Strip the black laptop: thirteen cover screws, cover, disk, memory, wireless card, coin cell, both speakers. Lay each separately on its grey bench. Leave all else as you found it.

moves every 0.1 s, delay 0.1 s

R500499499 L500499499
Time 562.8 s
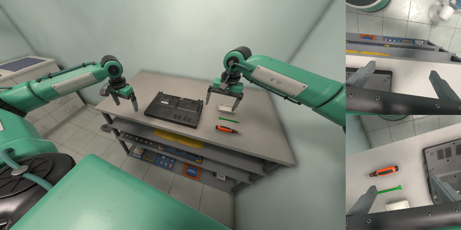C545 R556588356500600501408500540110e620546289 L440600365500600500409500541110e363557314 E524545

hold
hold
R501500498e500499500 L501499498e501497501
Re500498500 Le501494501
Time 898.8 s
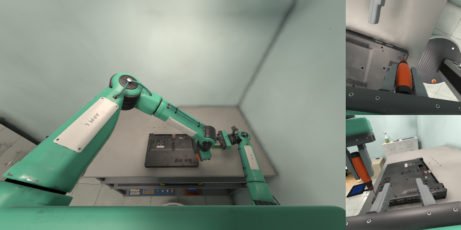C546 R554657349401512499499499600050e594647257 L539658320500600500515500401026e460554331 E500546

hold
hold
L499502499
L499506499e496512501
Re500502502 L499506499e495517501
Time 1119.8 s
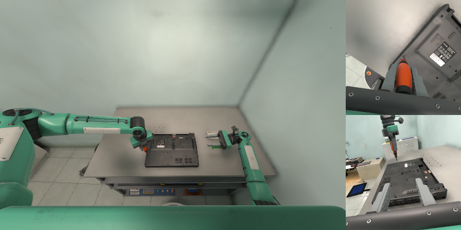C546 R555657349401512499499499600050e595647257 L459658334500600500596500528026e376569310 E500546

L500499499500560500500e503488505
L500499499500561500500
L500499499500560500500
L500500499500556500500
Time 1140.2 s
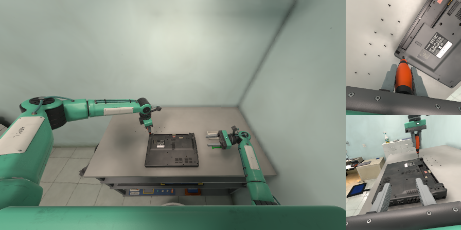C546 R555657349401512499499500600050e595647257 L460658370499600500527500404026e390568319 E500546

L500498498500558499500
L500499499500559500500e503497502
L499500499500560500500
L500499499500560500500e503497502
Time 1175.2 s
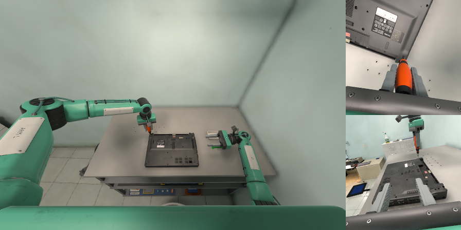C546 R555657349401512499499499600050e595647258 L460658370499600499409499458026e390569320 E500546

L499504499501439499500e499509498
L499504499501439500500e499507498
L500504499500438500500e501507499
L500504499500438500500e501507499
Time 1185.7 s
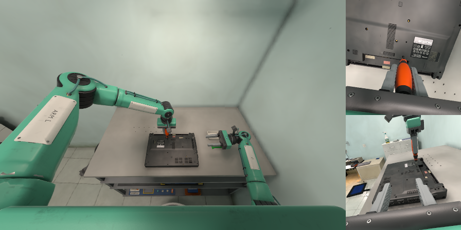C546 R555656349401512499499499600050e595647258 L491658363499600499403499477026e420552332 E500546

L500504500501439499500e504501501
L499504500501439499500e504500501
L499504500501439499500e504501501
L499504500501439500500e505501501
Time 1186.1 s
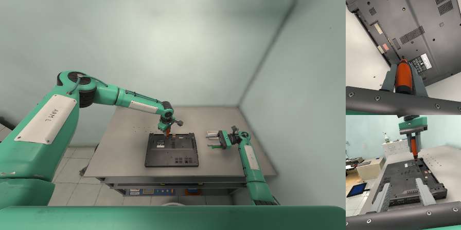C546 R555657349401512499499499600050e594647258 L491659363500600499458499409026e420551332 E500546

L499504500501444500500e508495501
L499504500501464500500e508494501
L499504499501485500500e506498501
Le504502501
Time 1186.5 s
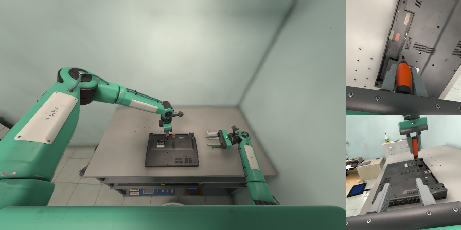C546 R555657349401512499499499600050e594647258 L491658363499600499521499402026e423548332 E500546

hold
L498504500
L498501500
L499498499501504499500e502496500
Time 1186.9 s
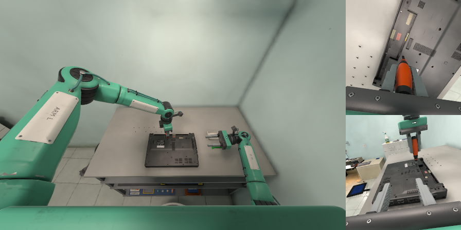C546 R555657349401512499499499600050e594647258 L491659363500600499522499402026e422548332 E500546

L499497499501524500500
L499497499500547500500
L499498499500558500500e496508500
L499499498500560500500
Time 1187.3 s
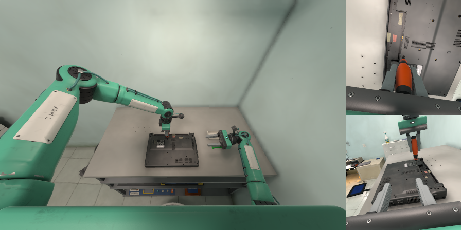C546 R555657349401512499499500600050e594647257 L491658362500600500475500403026e421548332 E500546

L499499499500560500500e497508500
L499499499500560500500
L499499499500560500500e498507500
L499500498500560500500
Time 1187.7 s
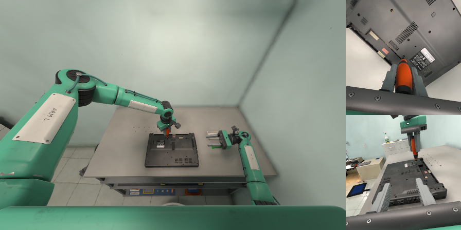C546 R555657349401512499499500600050e594647257 L491658362500600500409500458026e419551331 E500546

L500499499500560500500e499506500
L500499499500561500500e500503500
L499499499500561500500
L499499499500559500500e499507500
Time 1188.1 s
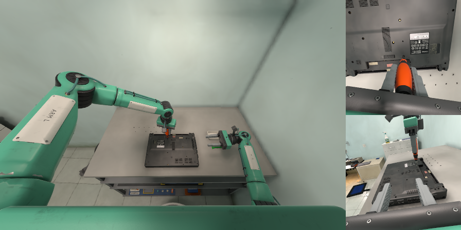C546 R555657349401512499499499600050e594647257 L491658362500600500411500545026e418552331 E500546

L499499499500560500500
L499499499500560500500e500504500
L499500499500560500500
L500499499501560500500e500503500
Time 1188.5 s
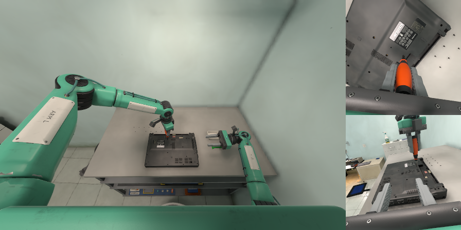C546 R555657349401512499499499600050e594647257 L491658362500600499478501598026e418554331 E500546

L499499499501561500500
L499498499500561500500e500502500
L499499499500560500500
L500499499500560500500e500504500
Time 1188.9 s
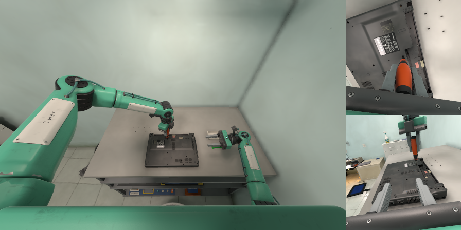C546 R555657349401512499499499600050e594647257 L491658362500600500563501577026e417555331 E500546

L500499499500560500500e501502500
L500499499500560500500
L499499499500560500500e500503500
L499500498500560500500
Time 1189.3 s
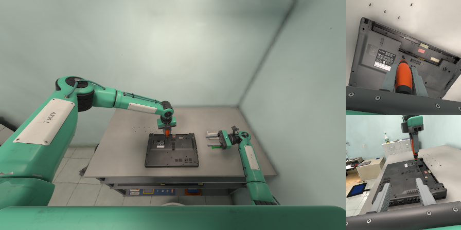C546 R555657349401512499499499600050e594647257 L491658362499600500600501500026e417556331 E500546

L499499499500561499500e500502500
L499499499500556500500
L499502499500535500500
L500506498500509500500
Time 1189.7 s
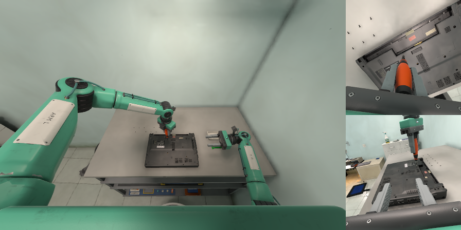C546 R555657349401512499499499600050e594647257 L491659362500600500567500426026e416557331 E500546

L499504499500477500500
L499504499500453499500e503503501
L499504500500441499500e503502501
L499504499500439500500e504501501
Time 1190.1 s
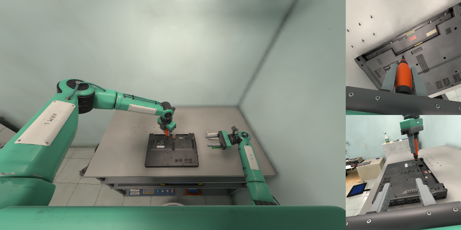C546 R555657349401512499499499600050e594647258 L491658363500600499591500458026e417556331 E500546

L499504499501439500500e504502501
L499504499501438500500e501502500
L499504499500438500500e501503500
L499504499500438499500e503503501
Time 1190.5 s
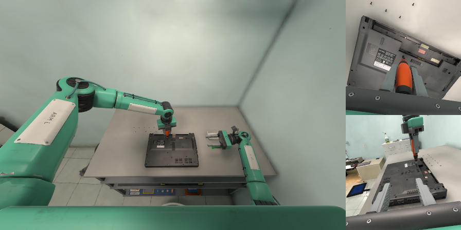C546 R555657349401512499499499600050e594647258 L491659363500600500589501545026e417556332 E500546

L499504499500439500500e501503500
L499504499500439500500e501502500
L499504499500439500500e504502501
L499504499500438499500e503502501
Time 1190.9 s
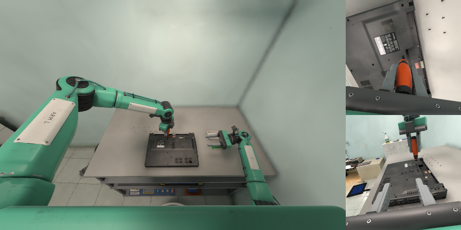C546 R555657349401512499499499600050e594647258 L491658363500600499521501598026e418555332 E500546

L499504499501438499500e503502501
L500504499500438500500e504501501
L500504499500438499500e503502501
L499504499501437499500e503502501
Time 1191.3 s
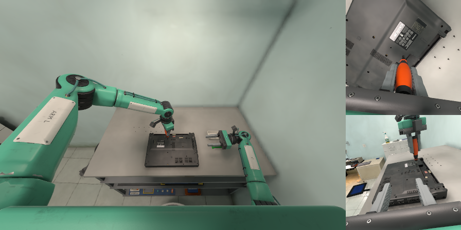C546 R555656349401512499499499600050e595647258 L491658363499600499437500578026e419553332 E500546

L499504499501438499500e500502500
L499504499500438499500e501502500
L500504499500438499500e504502501
L500504499501438499500e504501501
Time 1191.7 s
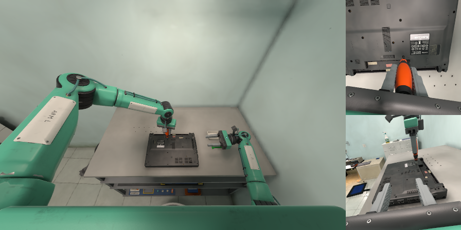C546 R555657349401512499499499600050e594647258 L491658363500600499400500499026e419552332 E500546

L500504499501438499500e504501501
L499504500500439499500e504501501
L499504500500439499500e505499501
L499504499501438500500e505500501
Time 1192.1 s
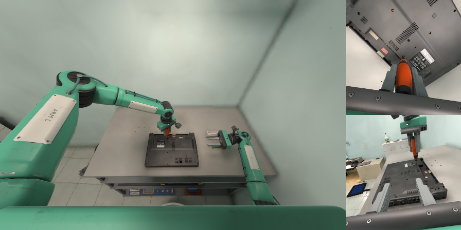C546 R555657349401512499499499600050e594647258 L491658363500600499438499421026e420550332 E500546

L499504499501438500500e505500501
L499504499501442499500e508493501
L499504499501463499500e508493501
Le505500501
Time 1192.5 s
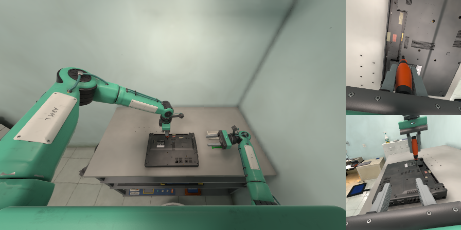C546 R555656349401512499499499600050e595647258 L491658363500600499516500401026e423547332 E500546

L499504499500496500500
hold
hold
L499501499
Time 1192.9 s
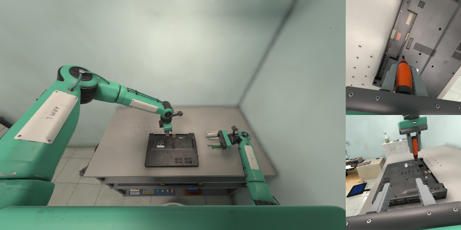C546 R555657349401512499499499600050e594647258 L491658363500600499522499402026e423547332 E500546

L499498499501503500500
L499497499500524500500e499502500
L499497499500547500500
L499498499500558500500e496508500
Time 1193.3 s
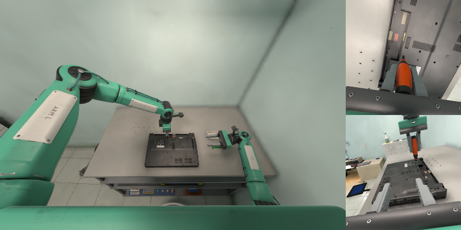C546 R555657349401512499499500600050e594647257 L491657362499600500487500401026e422547332 E500546

L499499499500560499500e497506500
L499499499500560499500
L500499499500560500500e498507500
L499499499500560500500
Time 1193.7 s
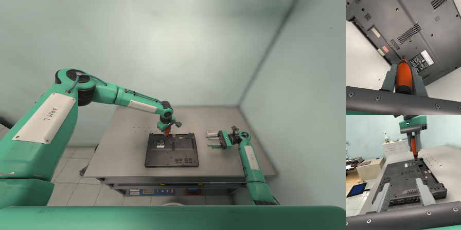C546 R555657349401512499499500600050e594647257 L491658362500600500414500448026e420550331 E500546

L499500499500560500500e498508500
L499500499500560500500
L500499499501560500500e500504500
L499499499500560500500
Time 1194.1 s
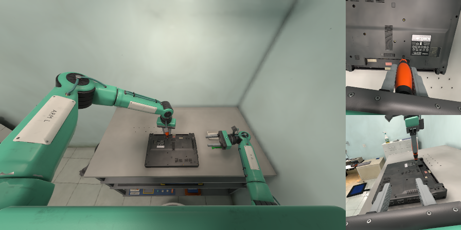C546 R555657349401512499499499600050e594647257 L491658362500600500406500534026e419552331 E500546

L499499499500560500500e500505500
L499499499500560500500
L500499499501560500500e499505500
L499499499500560500500
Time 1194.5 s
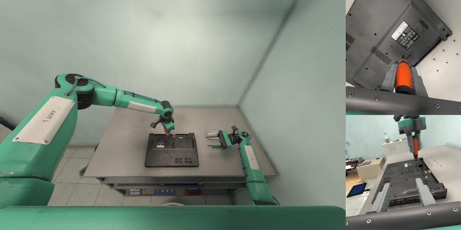C546 R555657349401512499499500600050e594647257 L491658363500600500468500595026e418553331 E500546

L499499498500560500500e501504501
L499499499500561500500
L500498499500560500500e500504500
L499499499500560500500e500504500
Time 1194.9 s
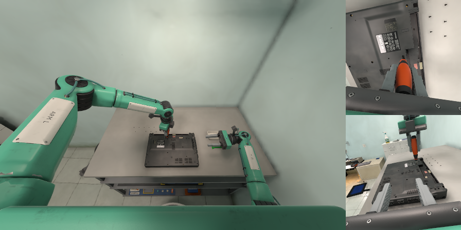C546 R555657349401512499499500600050e594647257 L491658362500600499554501584026e417555331 E500546

L499499499501560499500e500501500
L499499499500560499500
L500499499500561500500e500505500
L500500499500561500500e501503500
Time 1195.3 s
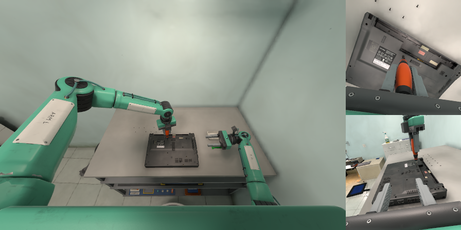C546 R555657349401512499499499600050e594647257 L491658363500600499599500510026e417556331 E500546

L500499499501560500500
L499498499501560500500e500502500
L499500498500556500500
L499502499500535500500
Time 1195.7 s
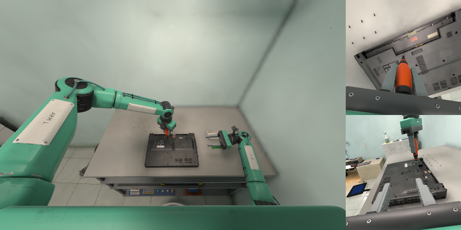C546 R555657349401512499499499600050e594647257 L491658363500600500571500430026e416557331 E500546

L499506499500508500500
L499504499500477500500e504501501
L499504499500453500500e504502501
L499504499500442500500e501503500
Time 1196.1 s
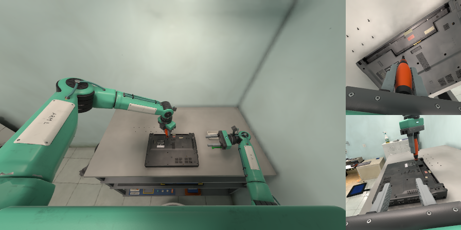C546 R555657349401512499499499600050e594647258 L491658363500600500586500449026e417556331 E500546

L499504499500439500500e501504500
L499504499500438499500e501501500
L499504499500438499500e503502501
L499504499500438500500e504502501
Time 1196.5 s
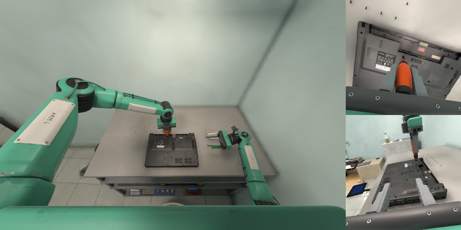C546 R555657349401512499499499600050e594647258 L491658363500600499594500534026e417556331 E500546

L500504498500438500500e504502501
L500504498500438500500e501503500
L500504499500438499500e503503501
L499504499500439499500e501501500
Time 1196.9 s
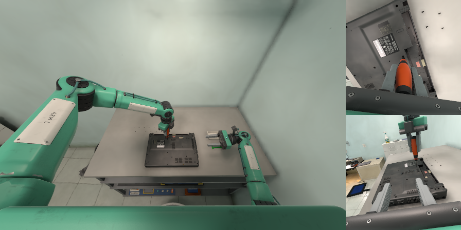C546 R555656349401512499499499600050e595647258 L491658363499600499531501595026e418555332 E500546

L500504499500439499500e503502501
L500504499501439500500e502502500
L500504499501438500500e501502500
L499504499501438499500e501501501
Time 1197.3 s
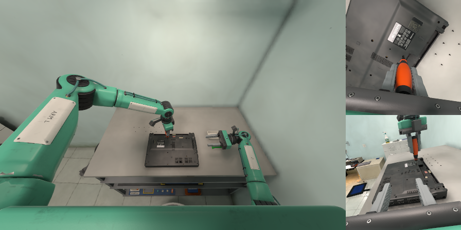C546 R555657349401512499499499600050e594647258 L491658363499600500445500584026e418554332 E500546

L499504500500439499500e501501501
L499504500500438499500e501502500
L500504499501438499500e504501501
L500504499501438499500e504500501
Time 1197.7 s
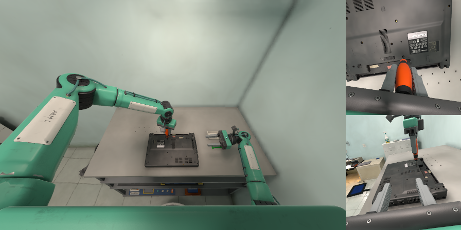C546 R555657349401512499499499600050e594647258 L491658363499600499400500510026e419553332 E500546

L499504500501438499500e504500501
L499504500501438499500e504500501
L499504500501439500500e505500501
L499504500501439500500e505500501
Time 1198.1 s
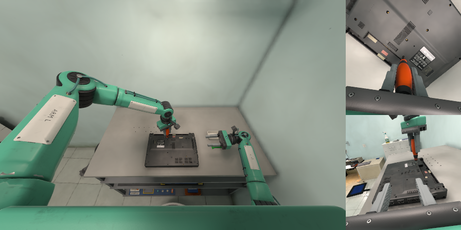C546 R555657349401512499499499600050e594647258 L491658363500600499430499429026e420551332 E500546

L499504500501438500500e505500501
L499504499501438500500e505500501
L499504499501442500500e508495501
L498504499501462499500e508493501
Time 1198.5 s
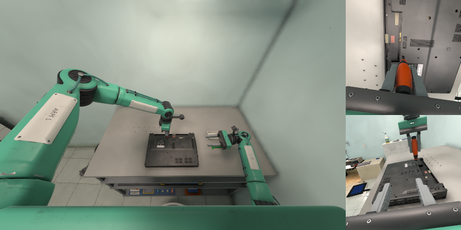C546 R555657349401512499499499600050e594647258 L491658363499600500510500400026e422549332 E500546

hold
L499504500500496500500
hold
hold
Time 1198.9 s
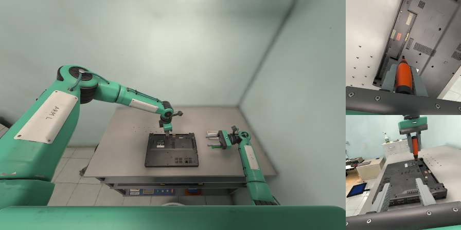C546 R555657349401512499499499600050e594647258 L491658363500600499522499402026e423547332 E500546

L499501499
L499498499501503500500
L499497499501524500500
L499497499500547500500e497506500
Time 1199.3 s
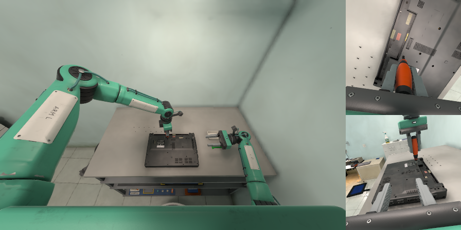C546 R555657349401512499499500600050e594647257 L491658363500600500507500400026e422547332 E500546

L499499498500557500500
L499499498500560499500e496508500
L499499499500560500500
L499498499500560500500e498506500
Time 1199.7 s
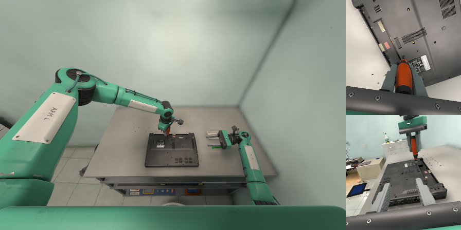C546 R555656349401512499499500600050e594647257 L491657362500600500428500431026e420549332 E500546

L499499499500559500500
L500499499500560500500e499505500
L499500499500560500500
L499500499500561500500e499506500
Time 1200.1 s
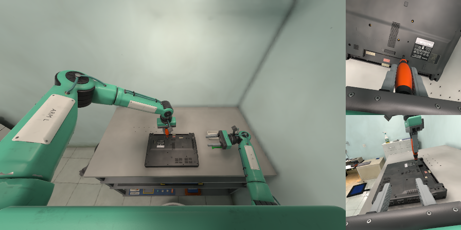C546 R555657349401512499499499600050e594647257 L491658362500600500401500513026e419552331 E500546

L499500499500560500500
L500498499500559500500e500505500
L499499499500560500500
L499499499500561500500e499505500
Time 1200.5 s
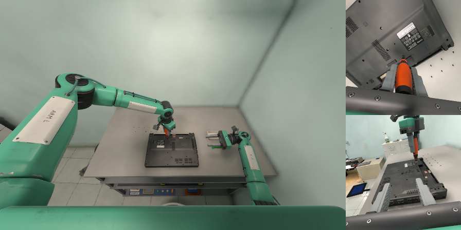C546 R555656349401512499499500600050e594647257 L491657362500600499448500585026e418553331 E500546

L499499499500560500500e500503500
L500499499500561500500
L500499498500560500500e500504500
L499499499501560499500
